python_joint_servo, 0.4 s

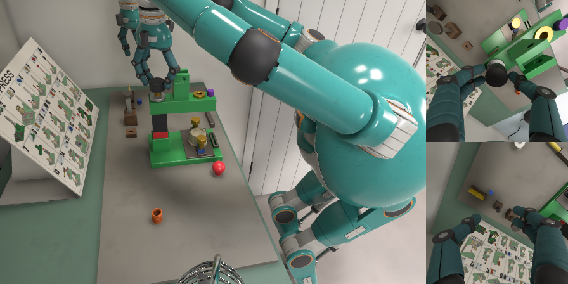R joints 136 52 -85 43 103 -105 -113, 660 -247 207, 0 0 -100, -70 71 0, 55, tips 0 -37 145, 12 35 147, -12 36 146. L joints 146 36 -84 56 115 -104 23, 570 7 243, -1 -1 -100, -86 52 0, 40, tips 0 29 146, 12 -29 147, -12 -28 147. Torso joints 338. Base. Camera 508 729 599, -10 -79 -61, -100 8 5
right.servo_j([2.375, 0.911, -1.481, 0.756, 1.805, -1.840, -1.972])
right.gripper.move(0.055)
right.move_thumb(0.000, -0.037, 0.145)
right.move_index(0.012, 0.035, 0.147)
right.move_middle(-0.012, 0.036, 0.146)
left.servo_j([2.548, 0.624, -1.470, 0.979, 2.007, -1.807, 0.403])
left.gripper.move(0.040)
left.move_thumb(0.000, 0.029, 0.146)
left.move_index(0.012, -0.029, 0.147)
left.move_middle(-0.012, -0.028, 0.147)
torso.move(0.338)
base.move(0.000, 0.000, 0.000)

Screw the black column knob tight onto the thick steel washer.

left.servo_j([2.533, 0.627, -1.441, 0.986, 1.985, -1.822, 0.228])
left.gripper.move(0.020)
left.move_thumb(0.000, 0.026, 0.146)
left.move_index(0.012, -0.020, 0.147)
left.move_middle(-0.012, -0.026, 0.147)
